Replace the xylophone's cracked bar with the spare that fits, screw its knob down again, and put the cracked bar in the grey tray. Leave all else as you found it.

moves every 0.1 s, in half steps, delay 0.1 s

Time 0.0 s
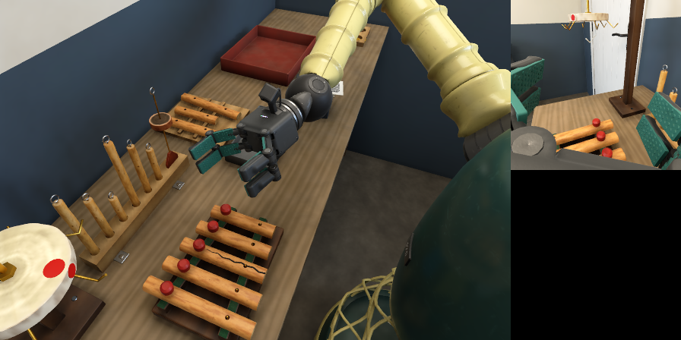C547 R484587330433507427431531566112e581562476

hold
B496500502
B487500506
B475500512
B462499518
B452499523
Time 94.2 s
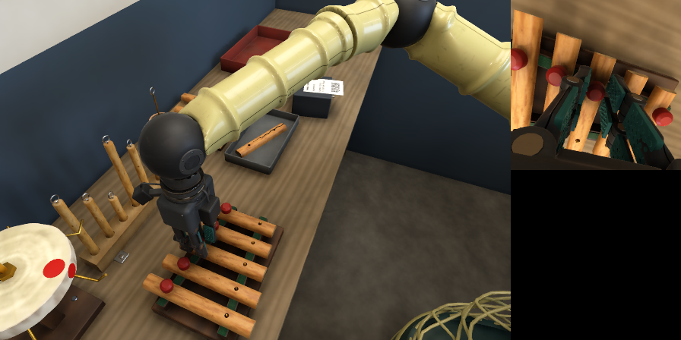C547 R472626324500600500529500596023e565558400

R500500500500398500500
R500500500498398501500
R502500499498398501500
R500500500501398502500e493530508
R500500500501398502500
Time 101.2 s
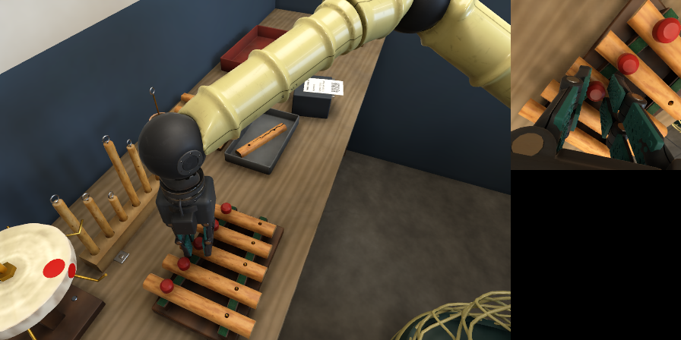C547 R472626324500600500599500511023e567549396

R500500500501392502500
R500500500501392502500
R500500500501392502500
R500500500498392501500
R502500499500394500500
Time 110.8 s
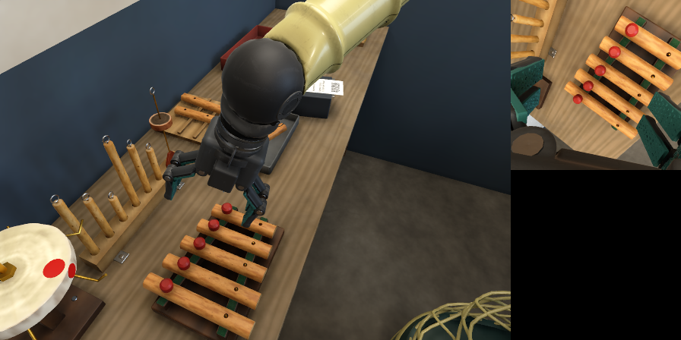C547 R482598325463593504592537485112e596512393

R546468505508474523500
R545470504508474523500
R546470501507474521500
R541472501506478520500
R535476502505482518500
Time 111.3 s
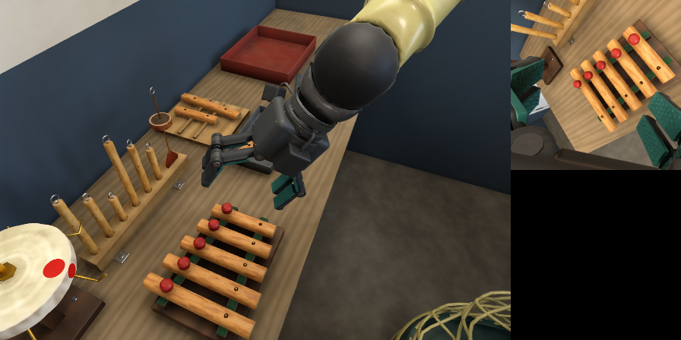C547 R494589326443582499582556511112e614505402

R525484500504486512500
R516490501501492506500
R507498501501496502500
hold
R499498498
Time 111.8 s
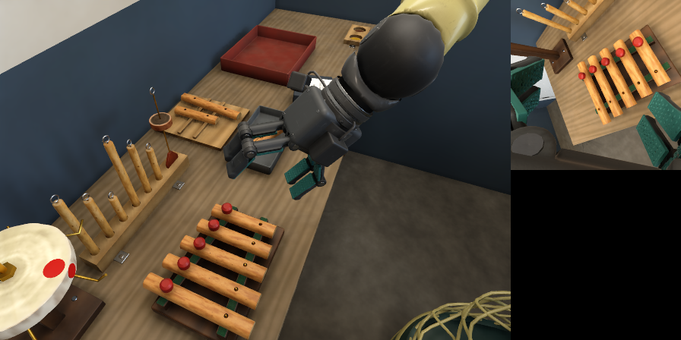C547 R500585327436576494574564521112e622504407

hold
hold
hold
hold
hold
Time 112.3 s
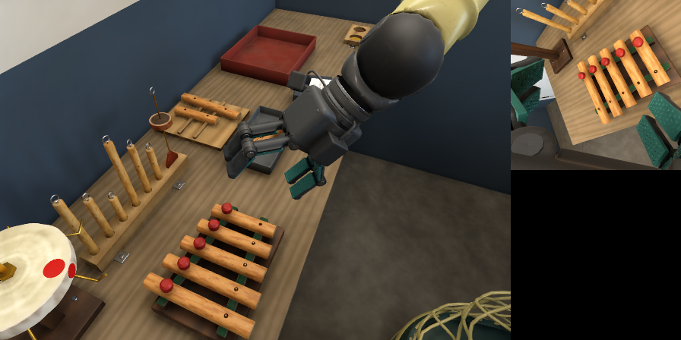C547 R500585327436577494574564521112e622504407

hold
hold
hold
hold
hold
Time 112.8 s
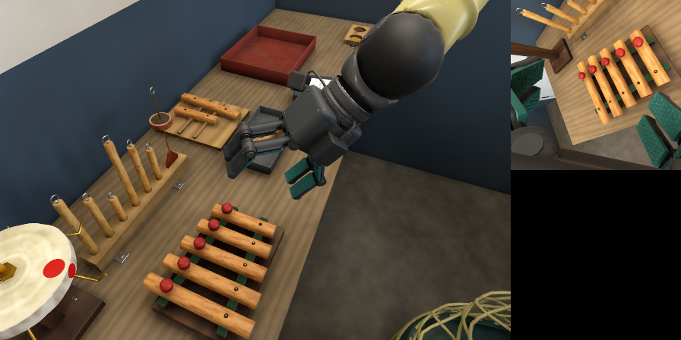C547 R500585327436577494574564521112e622504407

done
